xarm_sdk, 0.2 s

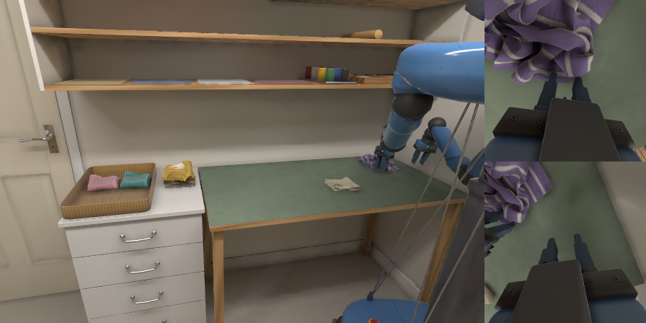R 574 -179 98, 24 5 -97, -11 -99 -8, 32. L 647 -24 25, 2 2 -100, -86 -51 -3, 30. Base. Camera -848 753 620, 93 2 -36, 3 -100 2
right.set_servo_cartesian([574.3, -178.7, 98.2, -175.2, -13.1, -7.5])
right.set_gripper_position(287)
left.set_servo_cartesian([647.5, -24.3, 25.5, -178.2, 0.4, -59.5])
left.set_gripper_position(271)
base.move(0.0, 0.0, 0.0)

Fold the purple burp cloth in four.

left.set_servo_cartesian([647.7, -24.4, 17.1, -178.1, 0.3, -59.5])
base.move(0.1, -0.1, 0.0)
